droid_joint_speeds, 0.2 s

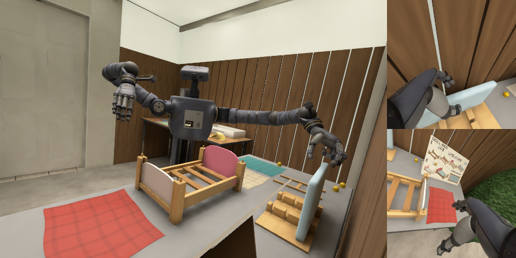R joints 11 120 5 121 104 -57 35, 443 -360 293, 0 0 -100, 100 0 0, 96, tips 15 -12 123, 21 106 124, 4 106 125, -13 107 122, -28 104 102. L joints 98 53 -88 74 77 -52 70, 728 333 242, 30 -49 -82, -85 -53 1, 52, tips 15 -13 124, 24 -80 125, 7 -80 125, -10 -40 66, -22 -39 60. Torso joints 596. Base. Camera 1195 -282 390, -95 26 -16, 24 96 13

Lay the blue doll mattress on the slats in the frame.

[0.00, 0.00, 0.00, 0.00, 0.00, 0.00, 0.00, 0.00, 0.000, 0.000, 0.000, 0.000, 0.000, 0.000, 0.000, 0.000, 0.000, 0.000, 0.000, 0.000, 0.000, 0.000, 0.000, -0.05, -0.02, 0.00, -0.08, -0.04, 0.09, 0.01, 0.46, 0.000, 0.000, 0.000, 0.000, 0.000, 0.000, 0.000, 0.000, 0.000, 0.000, 0.000, 0.000, 0.000, 0.000, 0.000, 0.000, 0.000, 0.000, 0.00]
